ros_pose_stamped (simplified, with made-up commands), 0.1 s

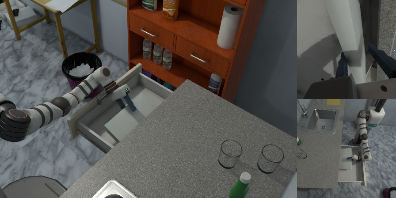R 550 -263 832, -4 -74 -67, 2 -67 74, 59. Camera -204 -977 2035, 54 42 -73, 63 -78 2
pose: {position: {x: 0.5495, y: -0.2633, z: 0.8316}, orientation: {x: 0.914, y: 0.002, z: -0.025, w: 0.405}}
gripper: {position: 0.0590}

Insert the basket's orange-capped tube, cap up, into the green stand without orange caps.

pose: {position: {x: 0.5500, y: -0.2758, z: 0.8020}, orientation: {x: 0.933, y: 0.003, z: -0.024, w: 0.360}}
gripper: {position: 0.0650}
